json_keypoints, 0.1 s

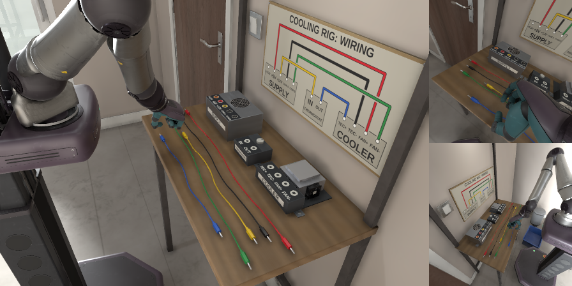R 335 133 109, -21 27 -94, 93 34 -12, 11, tips 18 28 106, 17 66 108, 6 43 74, -10 40 66, -22 39 60. Base. Camera 269 -743 660, 20 79 -58, 97 -25 0
{"arm": {"points": [360.5, 100.1, 221.4, 320.1, 127.4, 110.7, 349.4, 138.0, 107.0], "thumb": [17.7, 28.0, 106.0], "index": [17.4, 65.7, 107.7], "middle": [6.1, 43.3, 74.4], "ring": [-9.9, 39.9, 66.3], "little": [-21.5, 38.5, 59.7]}, "base": [0.0, 0.0, 0.000]}

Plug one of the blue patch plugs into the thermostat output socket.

{"arm": {"points": [342.1, 140.7, 175.3, 312.8, 173.1, 62.4, 343.7, 181.1, 61.2], "thumb": [17.8, 28.0, 106.0], "index": [16.9, 65.7, 107.7], "middle": [6.1, 43.2, 74.5], "ring": [-9.3, 40.1, 66.4], "little": [-21.3, 38.5, 59.7]}, "base": [-0.1, 0.0, 0.000]}
